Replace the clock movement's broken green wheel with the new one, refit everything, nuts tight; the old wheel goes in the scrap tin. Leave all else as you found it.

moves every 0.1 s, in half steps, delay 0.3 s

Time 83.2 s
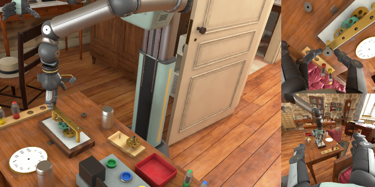C531 R364603582534507406406491466126t500425645i523574647m500574647r477574647e407602689 L424661487500600500479500402031t500526645i523398629m500477646r477397629e491555496

L502498500500570500500t500495500m500504500
L504500501500532500500e495510503
Lt500495500m500504500
L504498499500498500500t500498500
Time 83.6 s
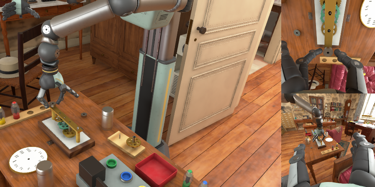C531 R364603582534507406406491466126t500425645i523574647m500574647r477574647e407602690 L424661487500600500421500438029t500525645i523398629m500478646r477397629e490554496

L504498501500492500500t500492497i500503503m500512496r500503503
L504498501500480500500t500486494i500506505m500522491r500506505
L504498501500448500500t500483493m500526488r500506505
L502498500500414500500i500506505r500506505
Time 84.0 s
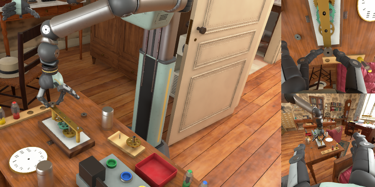C531 R364603582534507406406491466126t500425645i523574647m500574647r477574647e407602690 L424661487500600500419500441025t500522645i523398629m500480647r477397629e491555496

L502496498500400500500t500483494i500506505m500525489r500506505
L502496498500394500500i500507505r500506505
L502498498500394500500i500507505r500506505
L502496498500396500500e498522500
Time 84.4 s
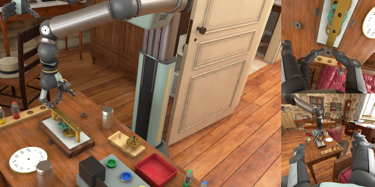C531 R364603582534507406406491466126t500425645i523574647m500574647r477574647e407602690 L424661488500600500454500411021t500520644i523404634m500482646r477404635e492558495

L502496498500396500500i500506504r500503502
L502496500500396500500e493502503
L502498500500394498500
L502496498500398498500i500501500m500527488e491502509
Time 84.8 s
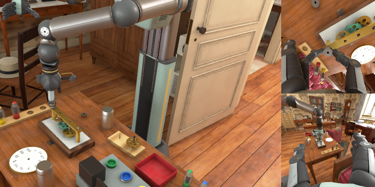C531 R364603582534507406406491466126t500425645i523574647m500574647r477574647e407602690 L424661488500600500530500405021t500520644i523411640m500481646r477411640e493563494

L502496498500398500500e495498503
L502498498500396500500e495498503
L504498501500396500500i500503501m500526488e493498503
L504498499500396500500i500504502e493498503
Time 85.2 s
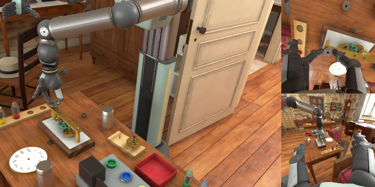C531 R364603582534507406406491466126t500425645i523574647m500574647r477574647e407602690 L424661488500600500589500454021t500520644i523415642m500481646r477413641e493565494

L504498499500396500500i500505502e495500503
L504498501500396500500i500505502
L504498501500396498500e495508507
L504498499500402498500
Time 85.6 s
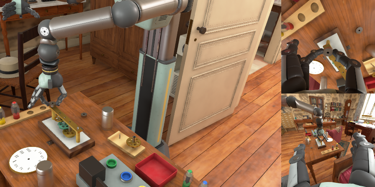C531 R364603582534507406406491466126t500425645i523574647m500574647r477574647e407602689 L424661488500600500595500530021t500520644i523418643m500481646r477413641e493564494

L504490499500438500500
L504484501
L504476501
L504474501500500500500
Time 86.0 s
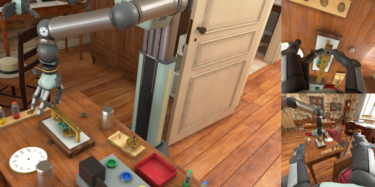C531 R364603582534507406406491466126t500425645i523574647m500574647r477574647e407602689 L424660488500600500550500587021t500520644i523422645m500481646r477413641e494566494

L502482500
L502490502
hold
hold
